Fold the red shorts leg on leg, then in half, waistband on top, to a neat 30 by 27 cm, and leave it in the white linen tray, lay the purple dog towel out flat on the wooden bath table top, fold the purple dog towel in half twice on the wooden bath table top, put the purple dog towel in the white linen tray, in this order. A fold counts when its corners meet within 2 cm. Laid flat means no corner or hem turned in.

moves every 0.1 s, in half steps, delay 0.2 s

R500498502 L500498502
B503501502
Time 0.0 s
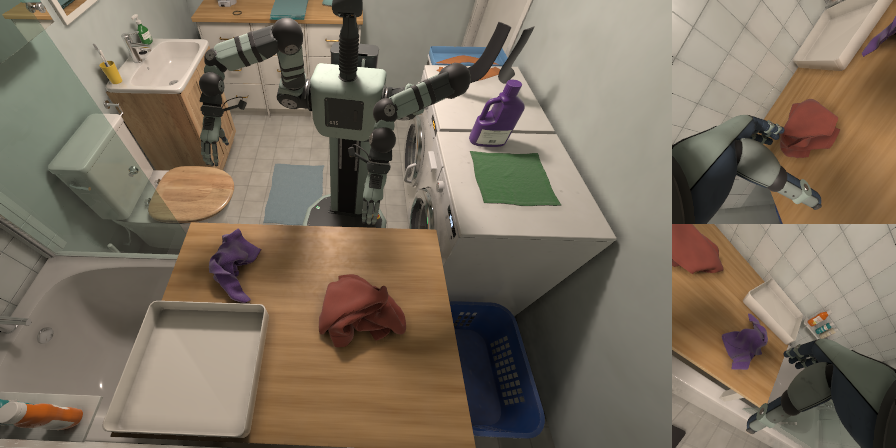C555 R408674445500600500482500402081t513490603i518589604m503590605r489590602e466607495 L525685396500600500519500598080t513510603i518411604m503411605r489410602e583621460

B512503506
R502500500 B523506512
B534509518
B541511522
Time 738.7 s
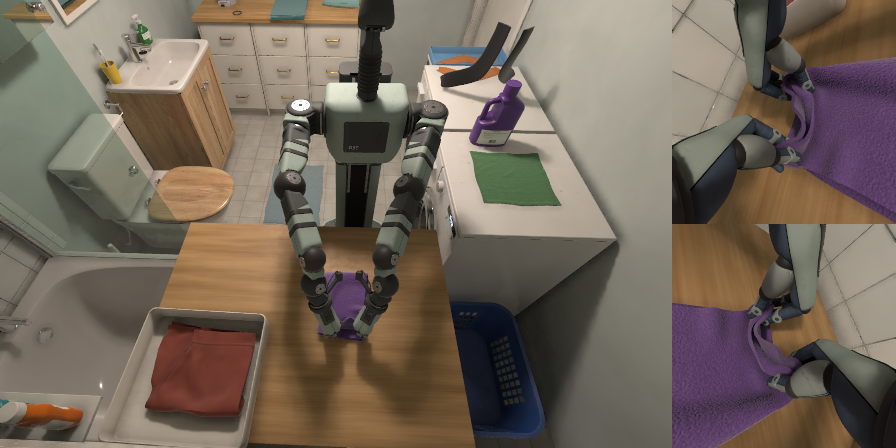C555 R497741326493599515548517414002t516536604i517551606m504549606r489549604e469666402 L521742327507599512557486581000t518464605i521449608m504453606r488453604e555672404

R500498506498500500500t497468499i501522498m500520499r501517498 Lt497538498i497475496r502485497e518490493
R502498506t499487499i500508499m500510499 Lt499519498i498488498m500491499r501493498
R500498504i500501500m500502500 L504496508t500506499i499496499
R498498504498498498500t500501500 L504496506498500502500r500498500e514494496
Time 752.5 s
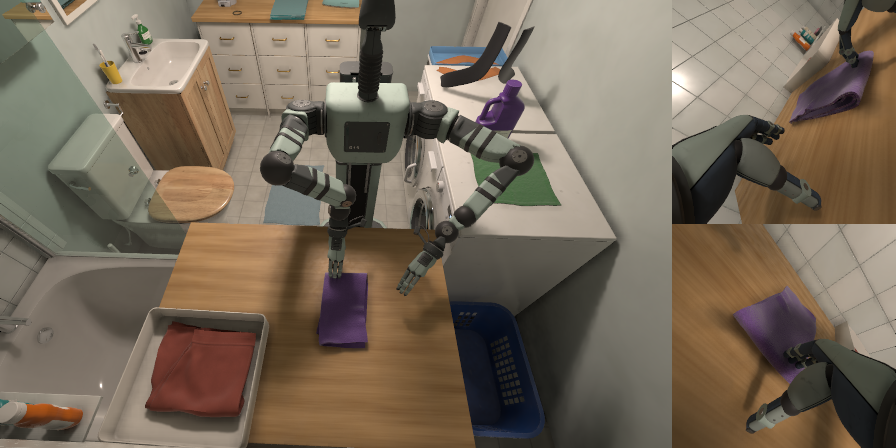C555 R504743381500600499489499401081t513490603i518589604m504590606r489590602e461650404 L558736360474592471562539568080t512511603i517412605m504411606r489410602e637666428

R496456488500496500500e476472511
R493462480502496500500
R493470472502496500500
R493478460500494500500
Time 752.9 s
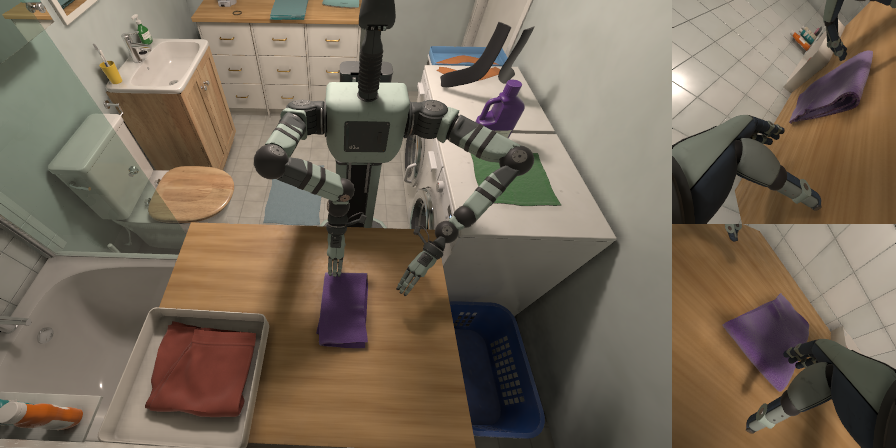C555 R504734378500600500491500400081t513490603i518589604m504590606r489590602e457645406 L558736360474592471562539568080t512511603i517412605m504411606r489410602e637666428

R491484450502494500500
R490486442502496500500
R490486436502496498500
R490488432502496498500
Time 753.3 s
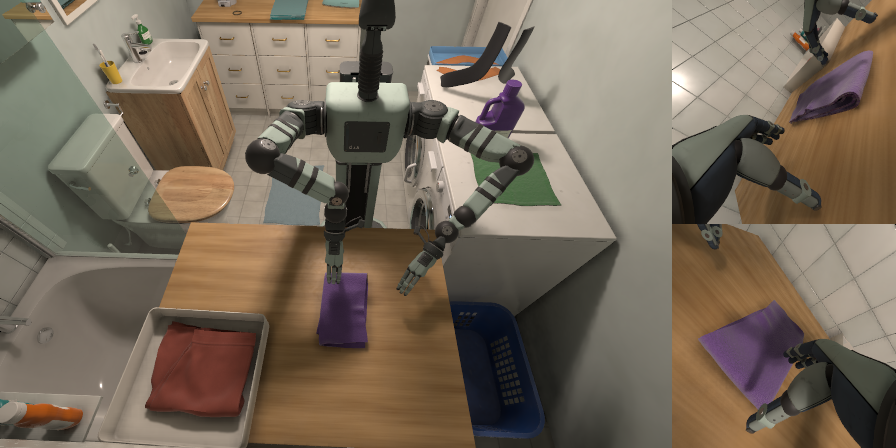C555 R502731367500600502495502400081t513490603i518589604m504590606r489590602e452643408 L558735360474592471562539568080t512511603i517412605m504411606r489410602e637666428

R490490430502496500500
R490492430502494500500e506516494
R490494432500494500500
R490498434502496500500
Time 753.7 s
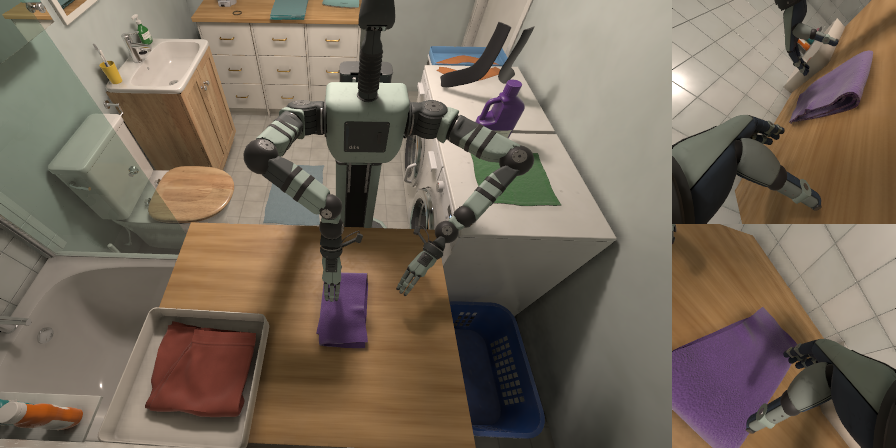C555 R500728351500600504499504400081t513490603i518589604m504590606r489590602e452645408 L558735360474592471562539568080t512511603i517412605m504411606r489410602e637666428

R492500438502496500500
R492504440502496500500
R492508442504494500500
R492512442504494500500
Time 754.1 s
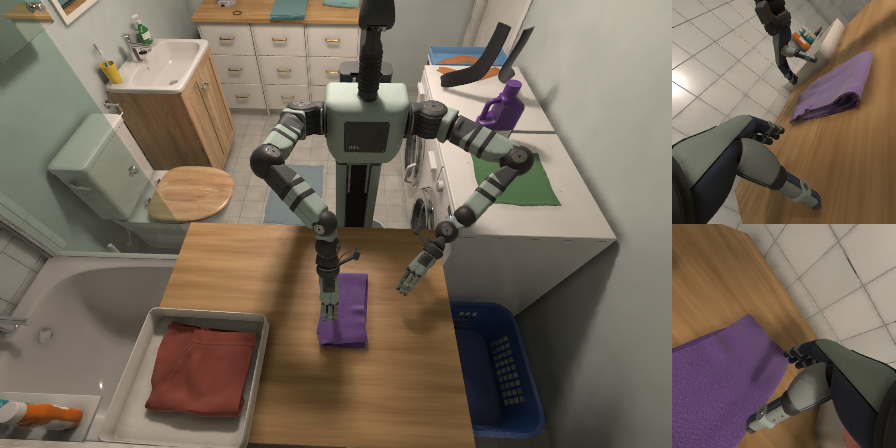C555 R499729336499600505503505400081t513490603i518589604m504590606r489590602e457648405 L558735360474592471562539568080t512511603i517412605m504411606r489410602e637666428

R490516442504496500500
R490516446
R493516454502498500500
R495512466
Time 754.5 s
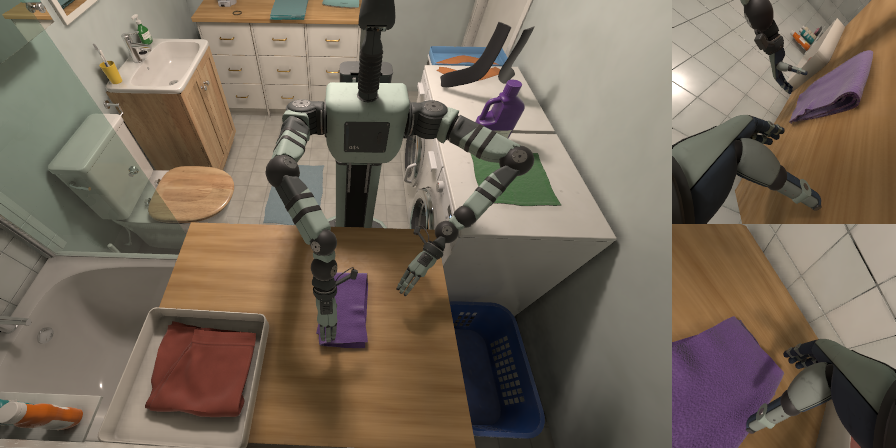C555 R497732325499600509506509401081t513490603i518589604m504590606r489590602e465653403 L558735360474592471562539568080t512511603i517412605m504411606r489410602e637666428

R497506480500498498500
R496502492
hold
L498498502
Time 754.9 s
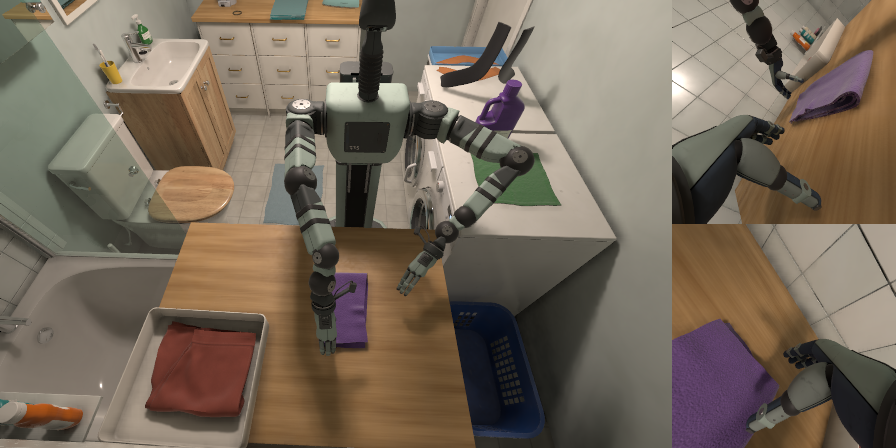C555 R497734317499599510508510401081t513490603i518589604m504590606r489590602e477663402 L559736360474592471562539568080t512511603i517412605m504411606r489410602e637666428

hold
hold
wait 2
R496496508
hold
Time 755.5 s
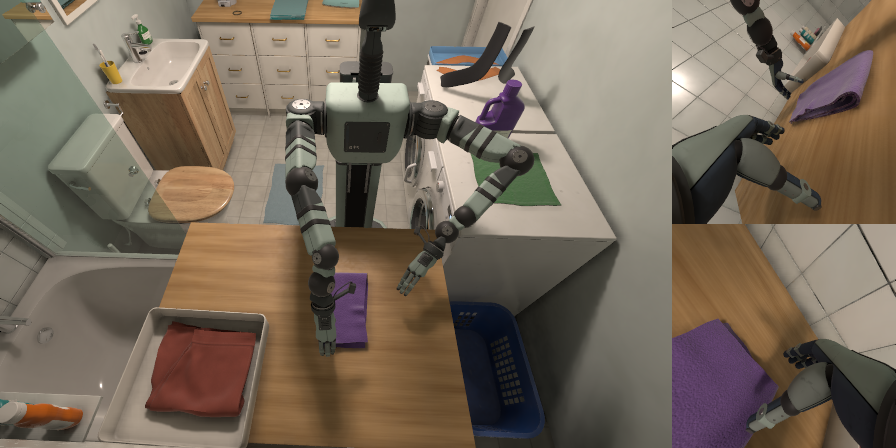C555 R497734317500600510508510401081t513490603i518589604m504590606r489590602e477663402 L559735360474592471562539568080t512511603i517412605m504411606r489410602e637666428

hold
hold
Rt499495498
Rt498487495
Rt498487494
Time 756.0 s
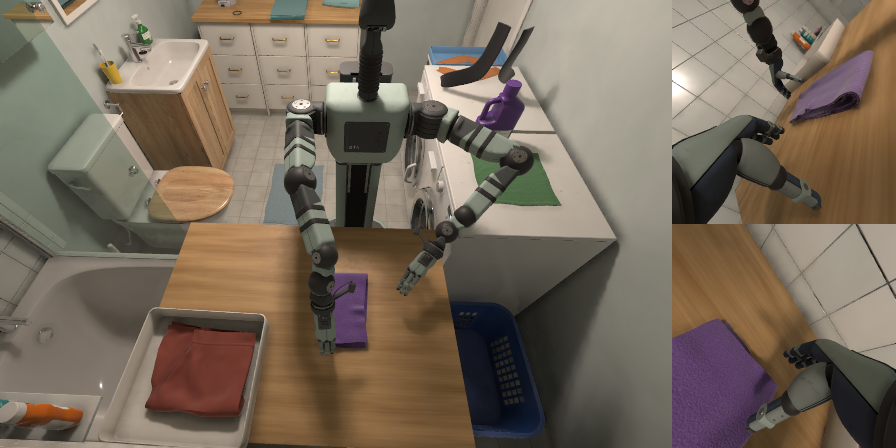C555 R496734318500600510508510401081t513489603i518589604m504590606r489590602e476662402 L559735360474592471562539568080t512511603i517412605m504411606r489410602e637666428

Rt499490495
hold
hold
hold
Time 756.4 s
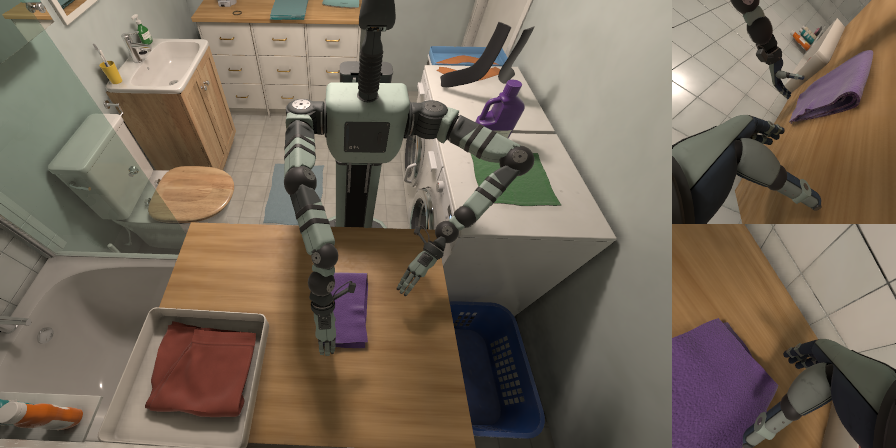C555 R496734318500600510508510401081t511479599i518589604m504590606r489590602e476662402 L559735360474592471562539568080t512511603i517412605m504411606r489410602e637666428

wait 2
R498502506
R496506506
R496508506500502500500
R494510504500504500500
R496514506500506500500
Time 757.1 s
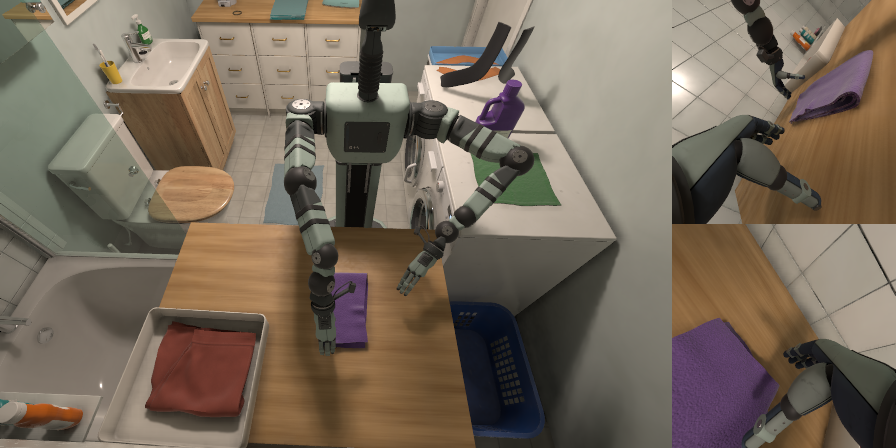C555 R496735318500600510508510401081t511477598i518589604m504590606r489590602e476663402 L559735360474592471562539568080t512511603i517412605m504411606r489410602e637666428

R496516508
R496514508500504500500
R496514510500506500500
R498516510
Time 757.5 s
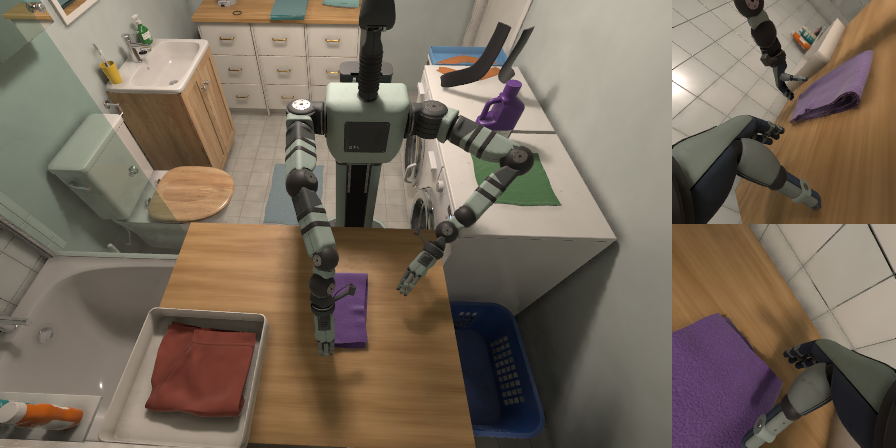C555 R496738318500599510505510401081t511477598i518589604m504590606r489590602e477665402 L559736360474592471562539568080t512511603i517412605m504411606r489410602e637666428

R498516510498502500500
R498514512
R496512514
R496508516
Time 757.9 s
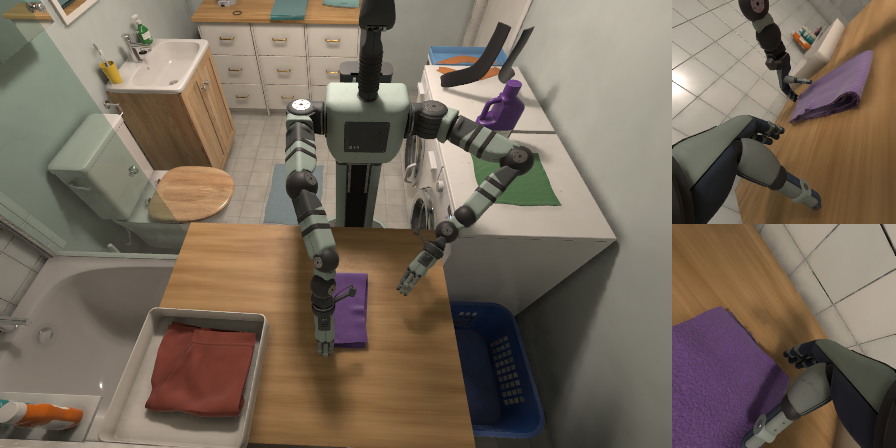C555 R496742319500600510502510400081t511477597i518589604m504590606r489590602e475666402 L559735360474592471562539568080t512511603i517412605m504411606r489410602e637666428

R497504518
R497502520
R497500522
R495498522
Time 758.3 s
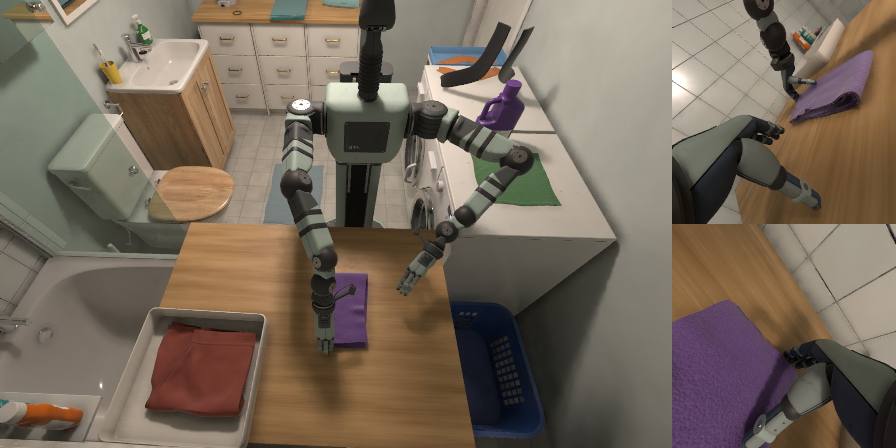C555 R496744322500600509502509400081t511477597i518589604m504590606r489590602e471664402 L559735360474592471562539568080t512511603i517412605m504411606r489410602e637666428

R493496520e478498499
R493498518
R493498518
R494496514
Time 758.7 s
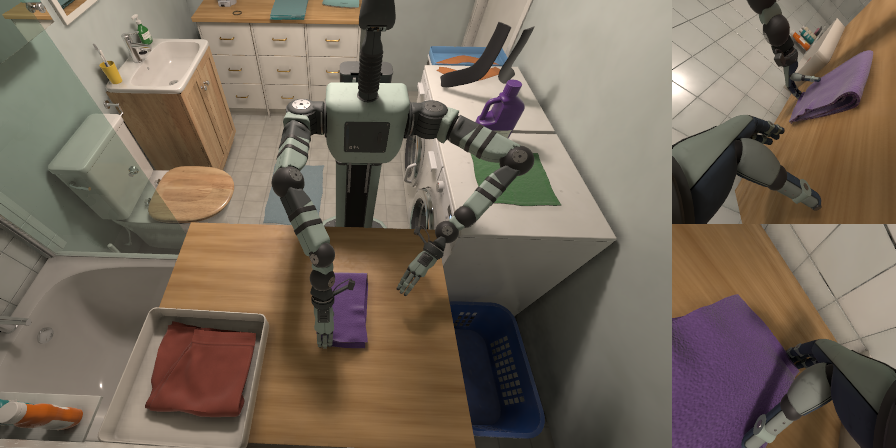C555 R495744326500600509501509400081t511477597i518589604m504590606r489590602e465662402 L559736360474592471562539568080t512511603i517412605m504411606r489410602e637666428

hold
R498498506
hold
hold
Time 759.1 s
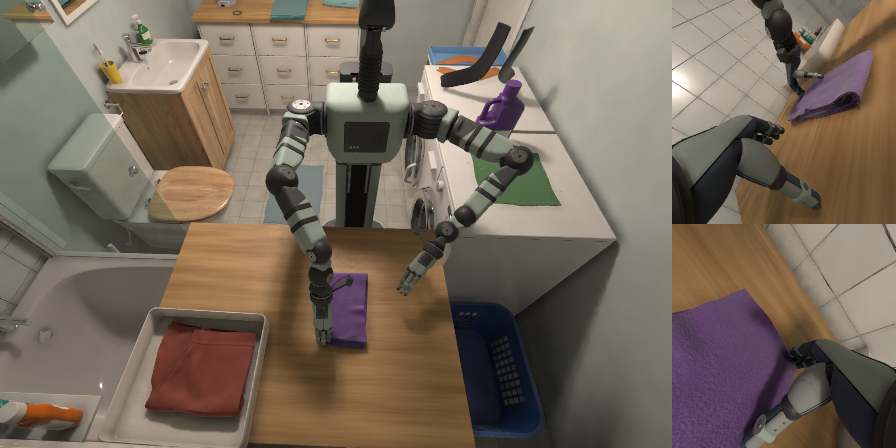C555 R494744328500600509501509400081t511477597i518589604m504590606r489590602e463661403 L559735360474592471562539568080t512511603i517412605m504411606r489410602e637666428

hold
hold
R498498502
R500498500
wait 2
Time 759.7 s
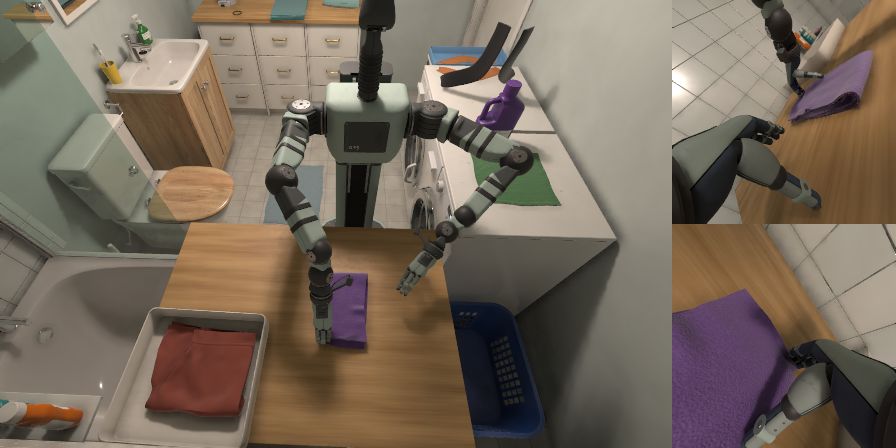C555 R494744328500600509501509400081t511477597i518589604m504590606r489590602e463661403 L559735360474592471562539568080t512511603i517412605m504411606r489410602e637666428

hold
Rt521497498
hold
Rt521497497
Rt520497493
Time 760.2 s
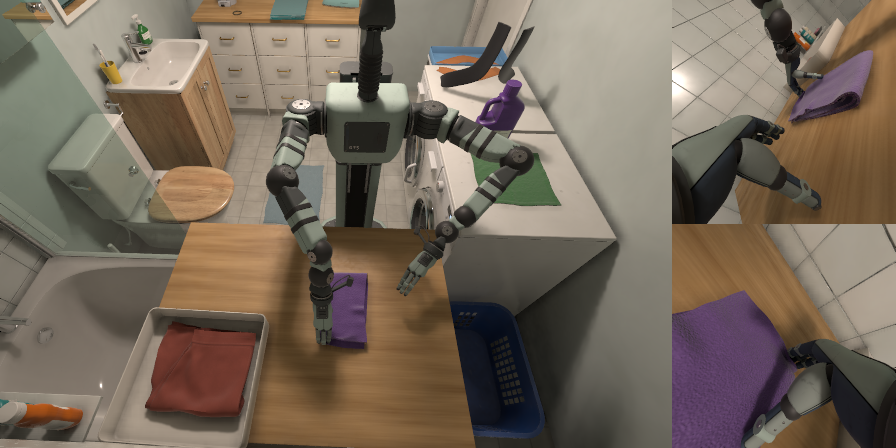C555 R494744328500600510501510400081t522477598i518589604m504590606r489590602e464661403 L559735360474592471562539568080t512511603i517412605m504411606r489410602e637666428

Rt521497491
Rt521497489
Rt519500490
Rt517502490
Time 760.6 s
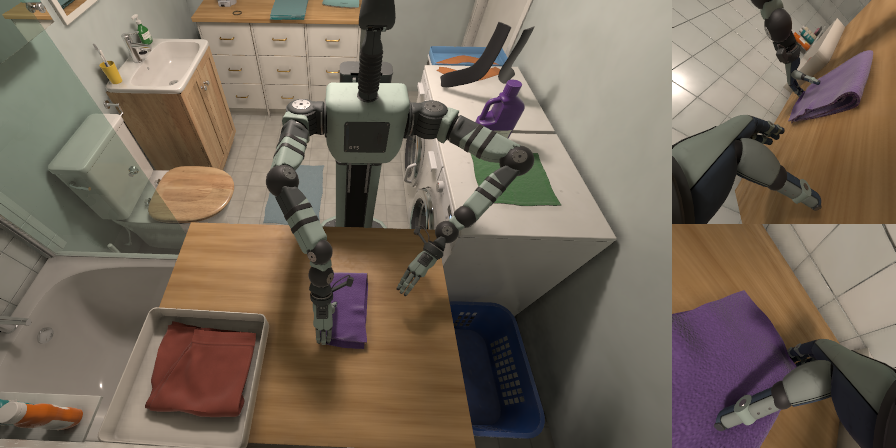C555 R494744328500600510501510400081t548476591i518589604m504590606r489590602e464661403 L559735360474592471562539568080t512511603i517412605m504411606r489410602e637666428

Rt516502489
Rt514501487
hold
hold
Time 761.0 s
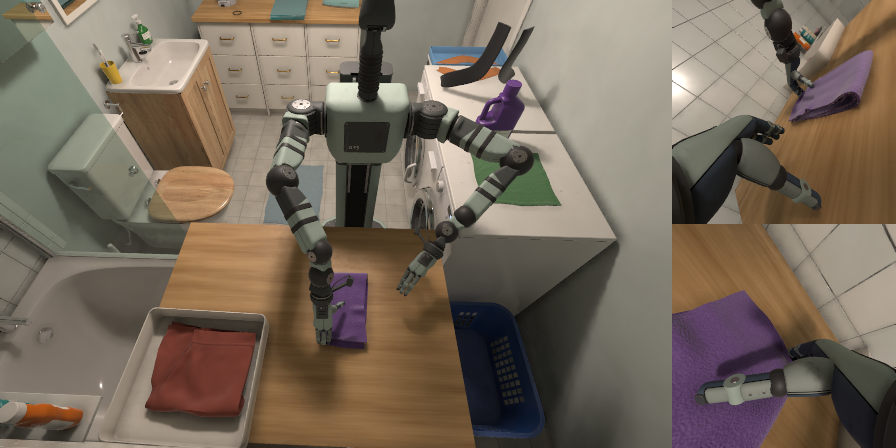C555 R494744328500600510501510400081t570481580i518589604m504590606r489590602e464661403 L559735360474592471562539568080t512511603i517412605m504411606r489410602e637666428

R498496504
R496494506
R496492510
R496490512
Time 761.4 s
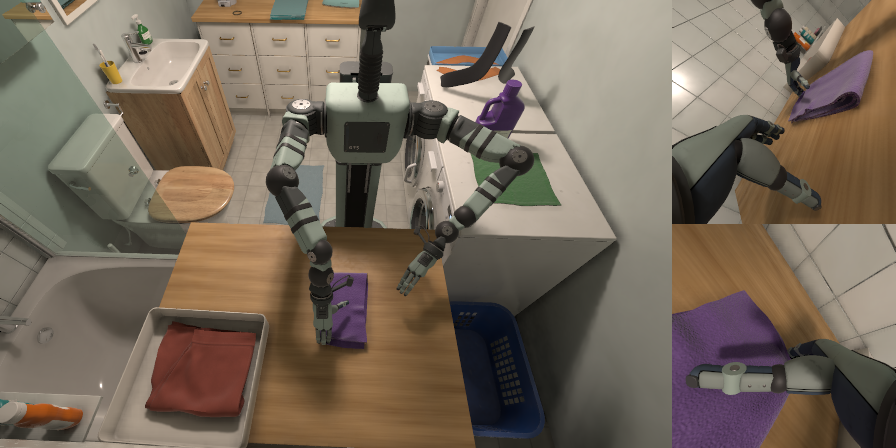C555 R494744328500600510502510400081t577481572i518589604m504590606r489590602e463661403 L559735360474592471562539568080t512511603i517412605m504411606r489410602e637666428

R496492514
R496494516
R497494518
R497496518
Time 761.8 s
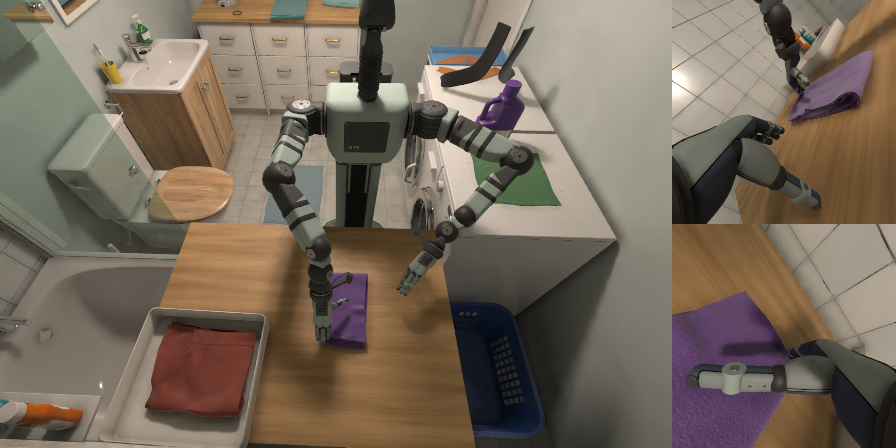C555 R494742330500600509501509400081t577481572i518589604m504590606r489590602e460659403 L559735360474592471562539568080t512511603i517412605m504411606r489410602e637666428

R497498518
R499500518
R498502514
R498504510
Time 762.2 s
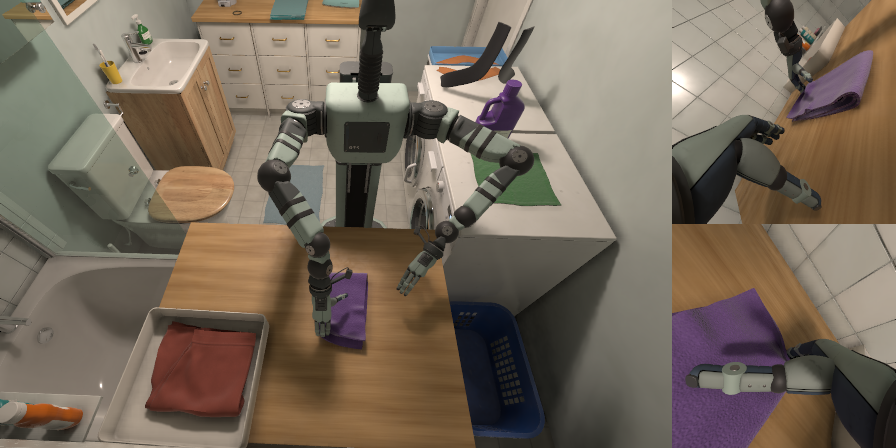C555 R493742334500600510501510400081t577481572i518589604m504590606r489590602e457657404 L559735360474592471562539568080t512511603i517412605m504411606r489410602e637666428

R498504508
R500504506
R500504504
hold
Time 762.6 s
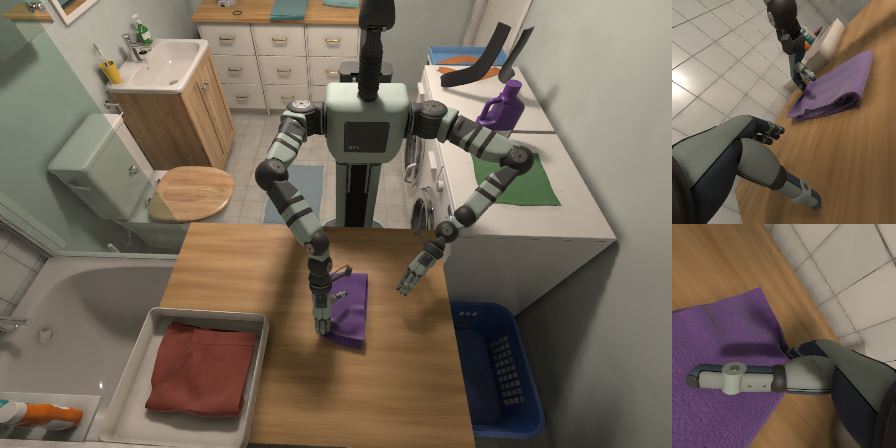C555 R493743335500600510501510400081t577481572i518589604m504590606r489590602e457657404 L559735360474592471562539568080t512511603i517412605m504411606r489410602e637666428

hold
R498498504
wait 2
Lt513505498
Lt520511494
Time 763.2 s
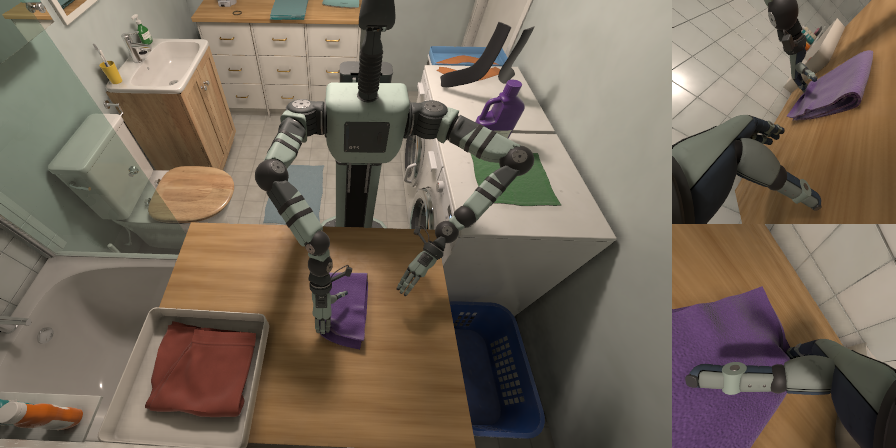C555 R493743335500600510501510400081t577481572i518589604m504590606r489590602e457658404 L558735360474592471562539568080t512511603i517412605m504411606r489410602e637666428

Lt519511494
Lt517507494
Lt516502495
Lt518501494
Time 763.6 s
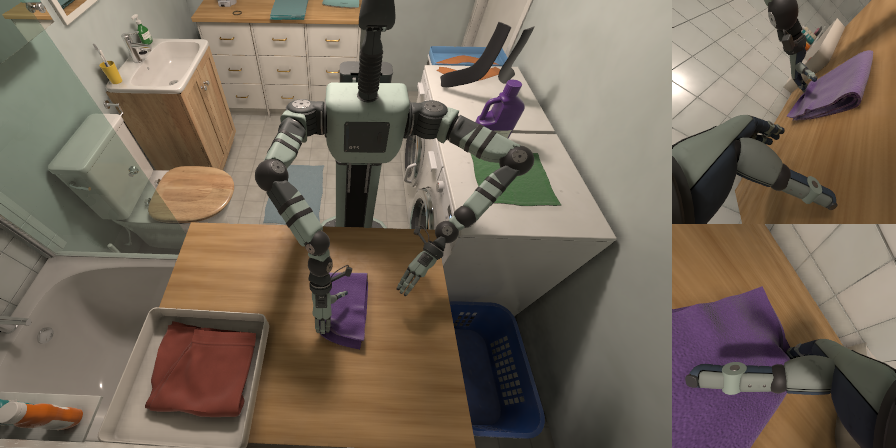C555 R493743335500600510501510400081t577481572i518589604m504590606r489590602e457658404 L559735360474592471562539568080t532520598i517412605m504411606r489410602e637666428

Lt519500492
Lt518500491
Lt518500488
Lt517499487
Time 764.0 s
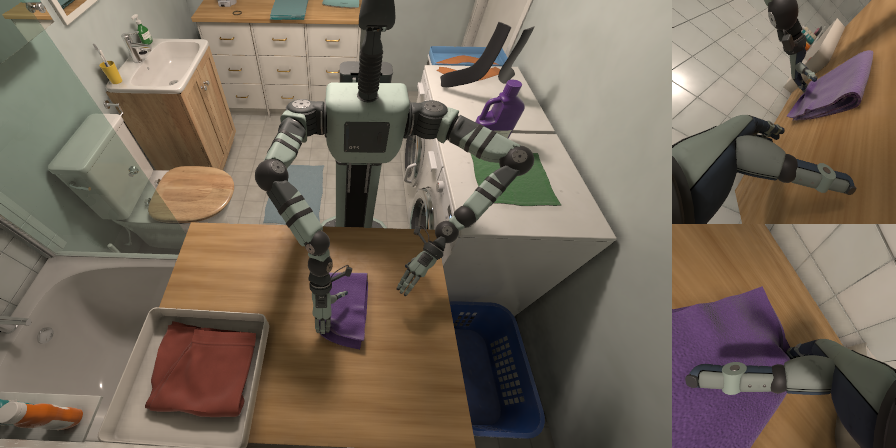C555 R493743335500600510501510400081t577481572i518589604m504590606r489590602e457658404 L559735360474592471562539568080t551518594i517412605m504411606r489410602e637666428

Lt515499488
Lt512498490
Lt511497490
Lt512497486
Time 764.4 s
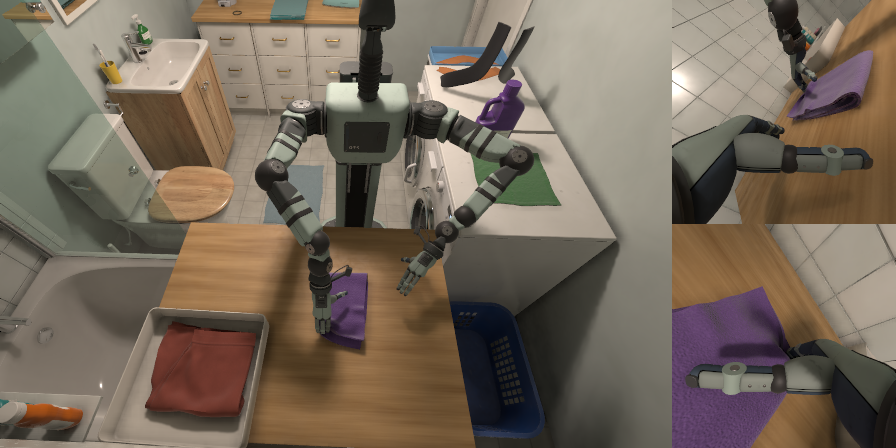C555 R493743335500600510501510400081t577481572i518589604m504590606r489590602e457658404 L559735360474592471562539568080t575515578i517412605m504411606r489410602e637666428

L498498502t512496484
L496498502t511495483
Lt510494483
Lt507494486
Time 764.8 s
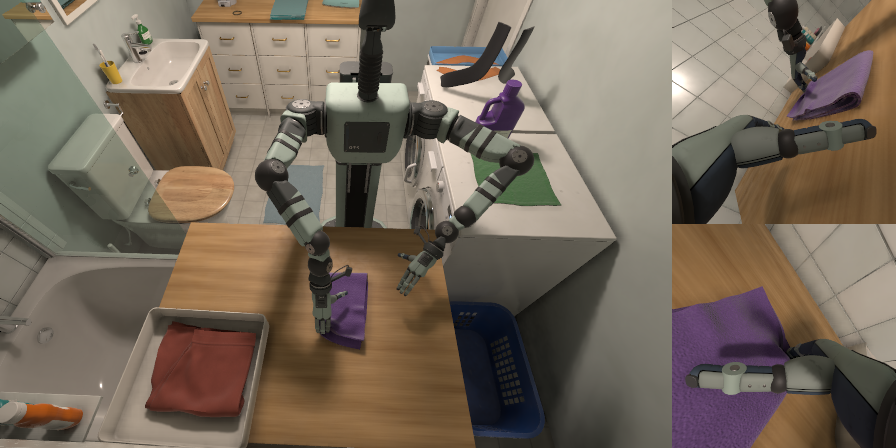C555 R493743335500600510501510400081t577481572i518589604m504590606r489590602e457658404 L558735360474592471562539568080t590509563i517412605m504411606r489410602e637666428

hold
hold
L494498506
L486498510500498498500
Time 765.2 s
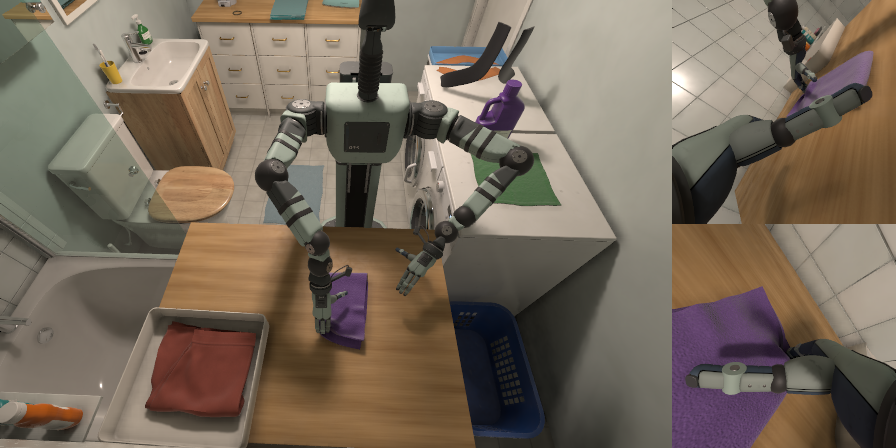C555 R493743335500600510501510400081t577481572i518589604m504590606r489590602e457658404 L558735360474592471562539568078t598502547i517412605m504411606r489410602e637666427

L478496517
L473494519502496498500
L467494523502494498500
L463496525502496498500
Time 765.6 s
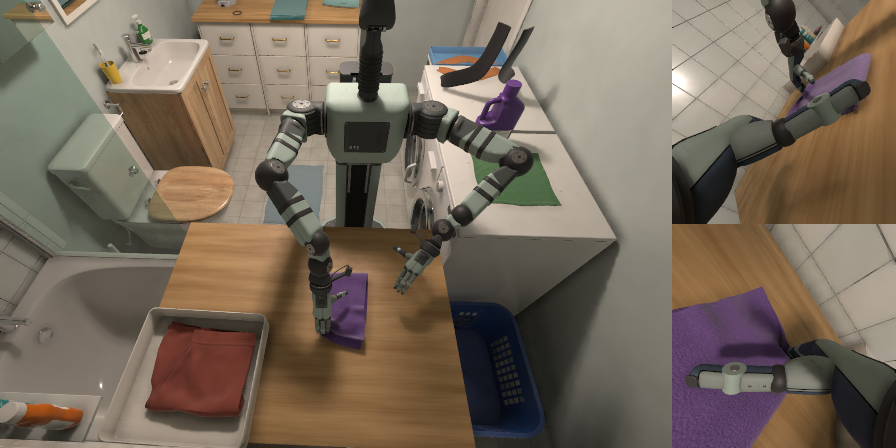C555 R493743335500600510501510400081t577481572i518589604m504590606r489590602e457658404 L555735362475592471561538569078t598502546i517412605m504411606r489410602e636666426

L461496525504496498500
L461496523502494498500
R498500502 L461498521502494498500
L461498521504496498500
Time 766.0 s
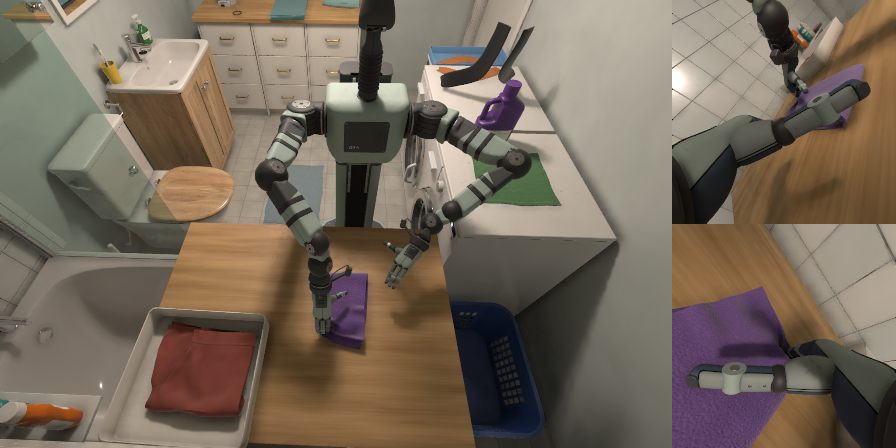C555 R493743335500600510501510400081t577481572i518589604m504590606r489590602e457658404 L547734367477593472559536573078t598502546i517412605m504411606r489410602e632665422

L460498517502496498500e469506475
L460498515502494498500
L458498515502494498500
L458498511502494498500
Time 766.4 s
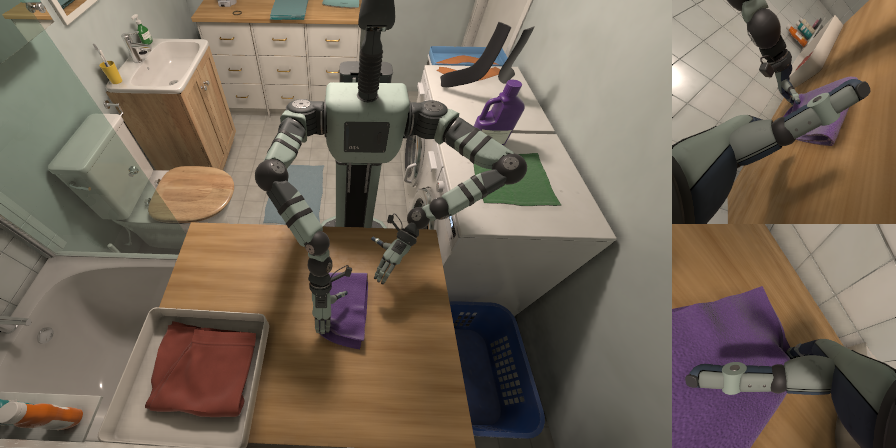C555 R493743335500600510501510400081t577481572i518589604m504590606r489590602e457657404 L539734371480594473556533576078t598502546i517412605m504411606r489410602e626666416

L456498509502496498500
L454500509502496498500
L452500509502494498500
L450500509504494498500
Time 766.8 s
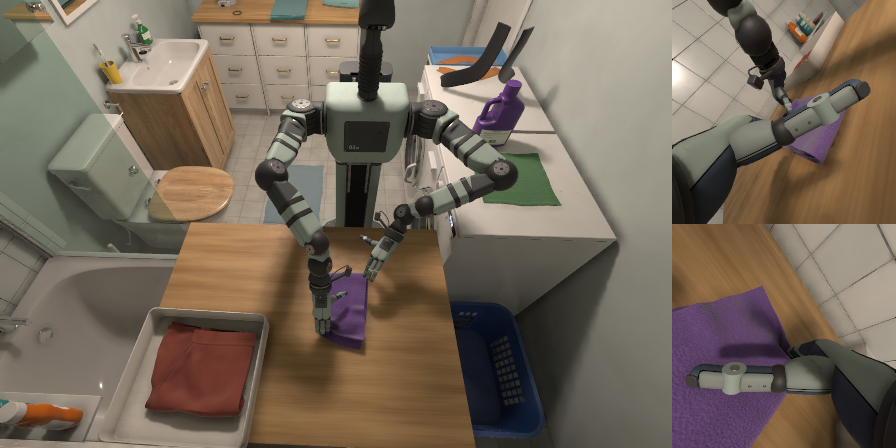C555 R493743335500600510501510400081t577481572i518589604m504590606r489590602e457657404 L529734373482595474554531578078t598502546i517412605m504411606r489410602e616665409

L450502509504494498500e441512476
L450504507502494498500
L452504507502496498500
L456504507502496498500
